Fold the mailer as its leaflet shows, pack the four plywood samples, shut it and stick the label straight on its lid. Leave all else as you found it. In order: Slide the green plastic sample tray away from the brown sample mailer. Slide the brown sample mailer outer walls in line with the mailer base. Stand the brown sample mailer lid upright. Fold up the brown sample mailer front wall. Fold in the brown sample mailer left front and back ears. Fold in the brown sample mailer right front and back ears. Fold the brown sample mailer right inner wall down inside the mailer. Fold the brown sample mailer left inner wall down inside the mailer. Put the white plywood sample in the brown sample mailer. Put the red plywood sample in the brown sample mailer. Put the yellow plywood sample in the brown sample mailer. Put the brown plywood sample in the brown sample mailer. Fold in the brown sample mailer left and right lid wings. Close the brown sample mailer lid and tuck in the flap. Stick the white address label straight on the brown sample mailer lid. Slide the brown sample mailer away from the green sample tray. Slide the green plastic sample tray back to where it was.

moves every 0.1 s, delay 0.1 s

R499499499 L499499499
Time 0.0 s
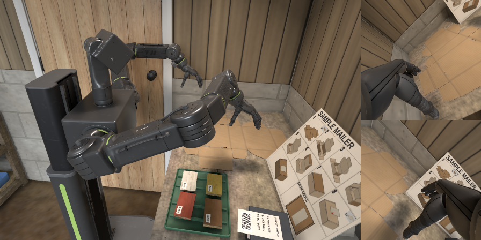C529 R563606443500600500600500498080t513490603i518589604m503589605r489590602l476588586e509568373 L516603537500600500400500502080t513510603i518411604m503410605r489410602l476412586e419565548

R499498499 L499498499
R499495499e500496501 L499495499e501496500
R499490499e500491501 L499490499e501490500
R498484499e501485501 L499484499e501484500
R498479499e501480501 L498478499e501480501
R499474499e500476501 L498473499e501476501
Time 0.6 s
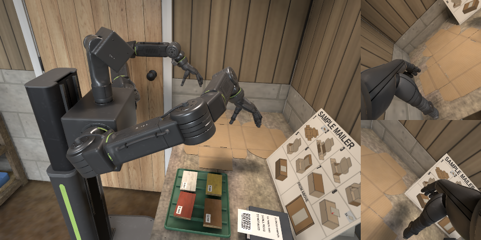C529 R564604443500600500600500498080t513490603i518589604m503589605r489590602l476588586e508565373 L516600537500600500400500502080t513510603i518411604m503410605r489410602l476412586e419562548

R499469499e500473502 L499469499e501474501
R499468499e499472502 L499468499e502473500
R499470499e500473501 L499471499e502474500
R499472499e500474501 L499471499e501474500
R499474499e500475501 L499474499e501475501
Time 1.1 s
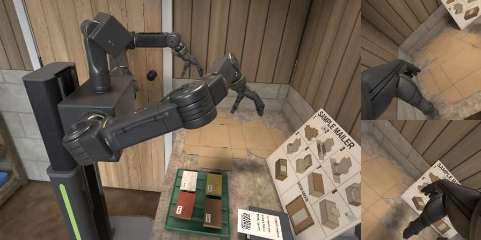C529 R564591443500600500600500498080t513490603i518589604m503589605r489590602l476588586e508553374 L516587537500600500400500502080t513510603i518411604m503410605r489410602l476412586e419551548

R498474499e500475501 L499474499e501475501
R498474499e500475501 L499474499e501475501
R498474499e500475501 L499474499e501475500
R499475499e500476501 L498474499e501476500
R499476499e501477501 L498475499e501476500
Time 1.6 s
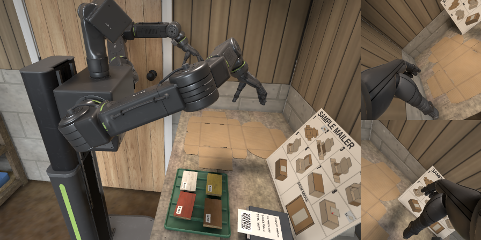C529 R563580443500600500600500498080t513490603i518589604m503589605r489590602l476588586e508542373 L516576537500600500400500502080t513510603i518411604m503410605r489410602l476412586e419539548

R499474499e501476501 L498474499e501476501
R499475499e501475501 L499475499e501474501
R499473499e500474501 L499473499e501473501
R499473499e500474501 L499473499e501473500
R498472499e500474501 L499472499e501474500
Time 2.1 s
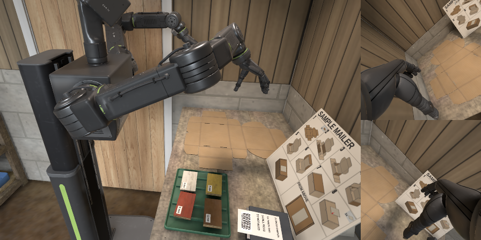C529 R564569443500600500600500498080t513490603i518589604m503589605r489590602l476588586e508531374 L516565537500600500400500502080t513510603i518411604m503410605r489410602l476412586e419528548

R498474499e500475501 L499474499e501475501
R498473499e500475501 L499473499e501475501
R499474499e500475501 L498474499e501475501
R499473499e500475501 L498473499e501474500
R499474499e500475501 L498473499e501475500
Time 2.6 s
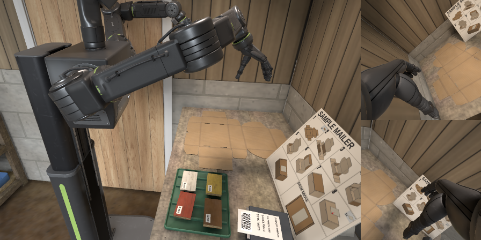C529 R563557443500600500600500498080t513490603i518589604m503589605r489590602l476588586e508519374 L516554538500600500400500502080t513510603i518411604m503410605r489410602l476412586e419517548

R499475498e500476501 L499474498e501475500
R499477498e501477501 L499476498e501477501
R498476499e501477501 L499476499e501476501
R498477499e501477501 L499477499e501476501
R498479499e501477500 L499479499e501476501
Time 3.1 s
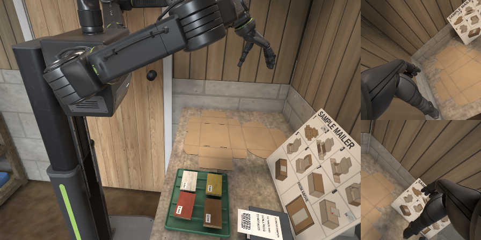C529 R564547443500600500600500498080t513490603i518589604m503589605r489590602l476588586e508509373 L516543537500600500400500502080t513510603i518411604m503410605r489410602l476412586e419506548

R499484499e501482500 L498484499e501480501
R499490499 L498490499e501488501
hold
hold
hold
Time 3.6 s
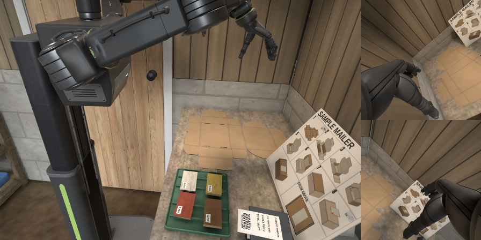C529 R564541443500600500600500498080t513490603i518589604m503589605r489590602l476588586e509502373 L516537538500600500400500502080t513510603i518411604m503410605r489410602l476412586e419499548

B497501498
R498498498 B485504490
B471509480
B460512474
B459512474
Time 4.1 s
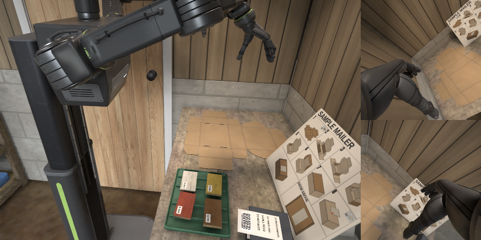C529 R560542440499600500600501495080t513490603i518589604m503589605r489590602l476588586e501501373 L515538536499600500400499505080t513510603i518411604m503410605r489410602l476412586e416499550

B468509479
B484505489
hold
hold
hold
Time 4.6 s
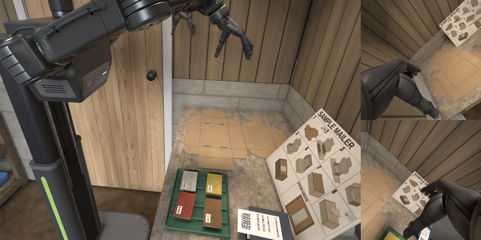C529 R544540438500600500599500489080t513490603i518589604m503589605r489590602l476588586e485502373 L504536536501600500401501511080t513510603i518411604m503410605r489410602l476412586e411499555

L496497499
hold
hold
hold
hold
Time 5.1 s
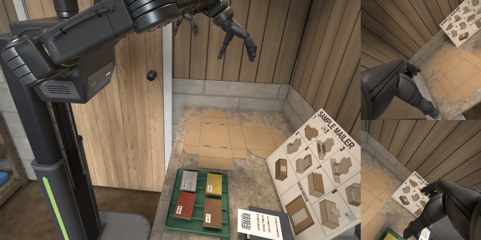C529 R545540437500600500599500489080t513490603i518589604m503589605r489590602l476588586e485501372 L506536536500600500401500511080t513510603i518411604m503410605r489410602l476412586e410499554

hold
hold
hold
R496498500
R497501502503500501500
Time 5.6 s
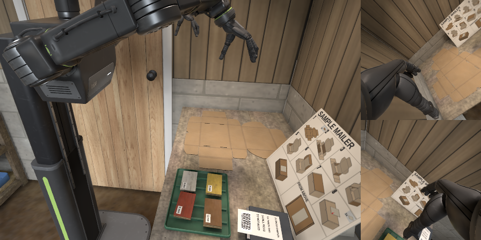C529 R546541437500600500599500489080t513490603i518589604m503589605r489590602l476588586e485502372 L507537535500600500401500511080t513510603i518411604m503410605r489410602l476412586e411499554

R496509510509501503500
R493519523520503508500e506514499
R486527539533505514500e508522497
R478529554545510521500e510531496
R470525566557516530500e511542493 L498499499
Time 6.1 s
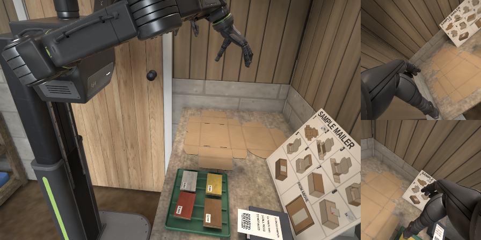C529 R543546445491598519599511487080t513490603i518589604m503590605r489590602l476588586e487506372 L507537535500600500401500511080t513510603i518411604m503410605r489410602l476412586e411499554

R467515571566523540500e511548493
R469501569574531553500e508558489
R479485557578538567500e505565489
R495475538580543582500e500571488
R517474513581545595500e494576489
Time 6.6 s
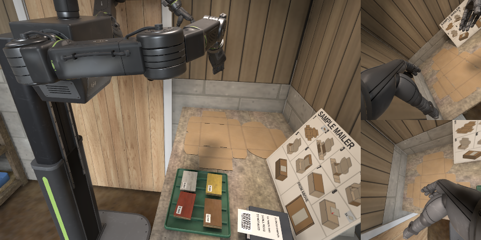C529 R529549477471522593562579500080t513490603i518589604m503590605r489590602l476588586e491526369 L507537536500600500401500511080t513510603i518411604m503410605r489410602l476412586e411499554

R538488485581545605500e487580490
R553515460580544611500
R556549441579543613500e473579493
R548584430579543611500e467575494
R528611427577544606500e462570496
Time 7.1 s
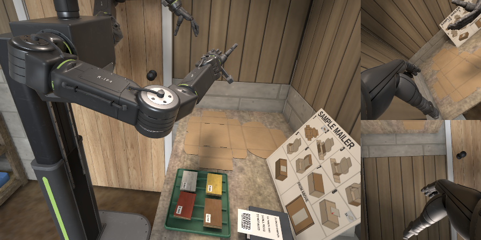C529 R549546470577459549465536586080t513490603i518589604m503590605r489590602l476588586e486558364 L507537535500600500401500511080t513510603i518411604m503410605r489410602l476412586e411499554

R504628431572546598500e459563497
R479633440564548590500e457555498
R458627451554548580500e459546499
R444612461543545570500e461538500
R439592471533541558500e466530500
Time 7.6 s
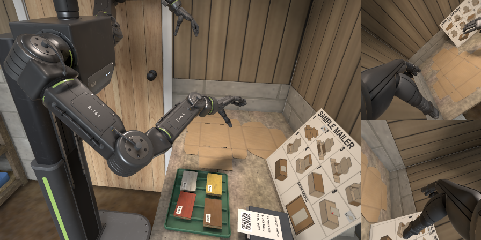C529 R552602441565576503558448563080t513490603i518589604m503590605r489590602l476588586e469584362 L507537535500600500401500511080t513510603i518411604m503410605r489410602l476412586e411499555

R443571478523534547500e472522501
R453550485515526535500e479516501
R467531491509517523500e487509501
R481516495504509513500
hold
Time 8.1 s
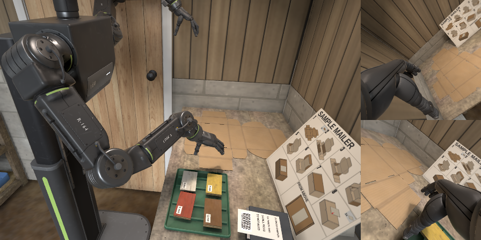C529 R528632432507598516599491511080t513490603i518589604m503590605r489590602l476588586e457594361 L507537535500600500401500511080t513510603i518411604m503410605r489410602l476412586e411499555

hold
hold
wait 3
R498498499
hold
hold
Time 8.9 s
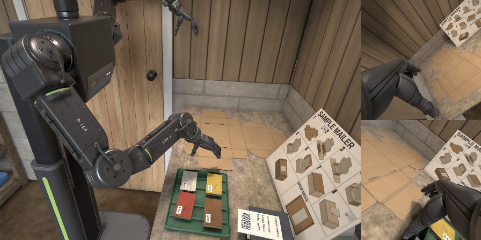C529 R526634431502599517600496508080t513490603i518589604m503590605r489590602l476588586e456594361 L507537535500600500401500511080t513510603i518411604m503410605r489410602l476412586e411499555

hold
R499519500
R498537500
R498546500
R498540497500500499500
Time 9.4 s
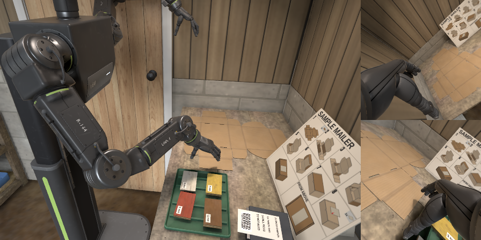C529 R526639432502599517600497508080t513490603i518589604m503590605r489590602l476588586e455595362 L507537535500600500401500511080t513510603i518411604m503410605r489410602l476412586e411499555

R497526492
R496513488
R497503489
hold
hold
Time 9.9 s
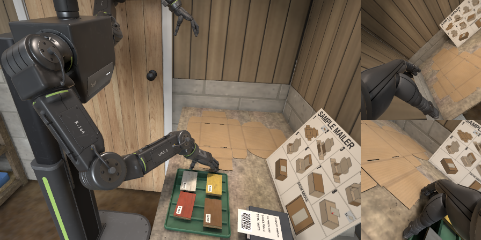C529 R526650429503598517600496508080t513490603i518589604m503590605r490590602l476588586e452597362 L507537535500600500401500511080t513510603i518411604m503410605r489410602l476412586e411499555

hold
R498500490
R496500480
R494500469e493494475
R493500463t499500500
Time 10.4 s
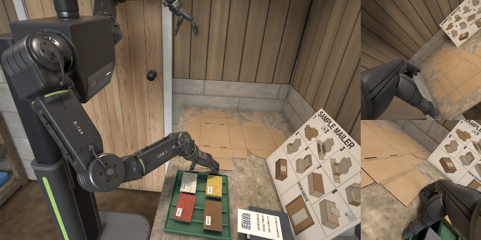C529 R525650426503598517600496508080t513490603i518589604m503590605r490590602l476588586e451597360 L507537536500600500401500511080t513510603i518411604m503410605r489410602l476412586e411499555

R493500460
R493499460
R494499464
R495499470t499500500
R496500481
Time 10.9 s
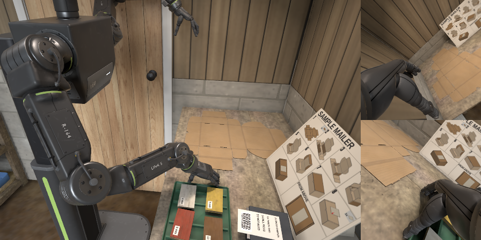C529 R523650409503598517600496508080t513490603i518589604m503590605r490590602l476588586e446594347 L507537535500600500401500511080t513510603i518411604m503410605r489410602l476412586e411499555

R498497492
R500484503
R503471514
R511472531498501502500e525499518
R520482546495502504500
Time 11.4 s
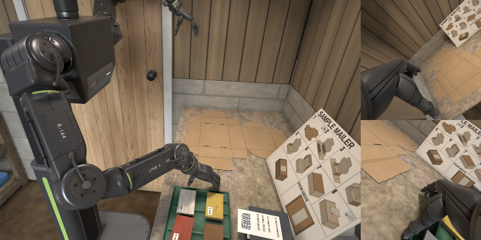C529 R523646407503599517600496508080t513490603i518589604m503590605r490590602l476588586e446592344 L507537535500600500401500511080t513510603i518411604m503410605r489410602l476412586e411499555

R527493558493502506500
R530497563492502507500
R531499565492502507500
R530499563492502506500
R525499555493502505500e535477569
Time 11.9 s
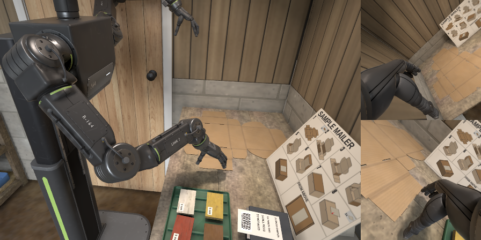C529 R533642430495600508600505505080t512490603i518589604m503590605r490590602l476588586e463592368 L507537536500600500401500511080t513510603i518411604m503410605r489410602l476412586e411499555

R518499542494502503500e529473554
R511499524e519479532
R505498510
R501499502500500500500
hold
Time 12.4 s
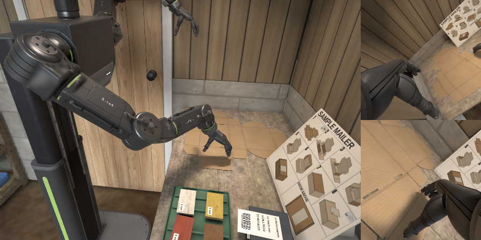C529 R541642448490599500599510502080t512490603i518589604m503590605r490590602l476588586e473583389 L507537536500600500401500511080t513510603i518411604m503410605r489410602l476412586e411499554

hold
hold
hold
Lt515493502i501494498m500497500
Lt540468497i502483491m500486497r499494498l499499499
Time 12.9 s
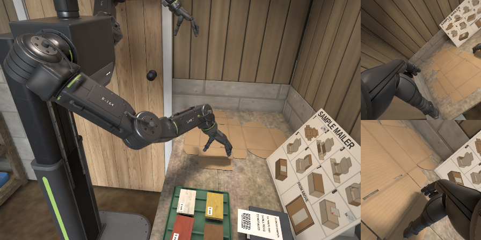C529 R541642448490599500599511502080t512490603i518589604m503590605r490590602l476588586e473583390 L507537536500600500401500511080t513510603i518411604m503410605r489410602l476412586e411499555

Lt550442483i503476485m500473490r498483492l497497498
Lt532425466i504475480m500473488r497478488l494491493
Lt499432463m500476484r497477484l492486487
Lm500487490r498487490l493488489
Lm500493493r499492492
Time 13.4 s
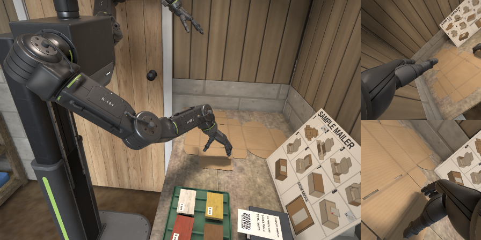C529 R541642448490599500599510502080t512490603i518589604m503590605r490590602l476588586e473583390 L507537535500600500401500511039t566434574i522384587m503378593r487387590l471406581e411499555

Lt491494497r499496496
Lt493496499i500497496l499497497 B500499500
Ll500499499 B500492500
B500481500
Lt499499499l500500499 B500476500
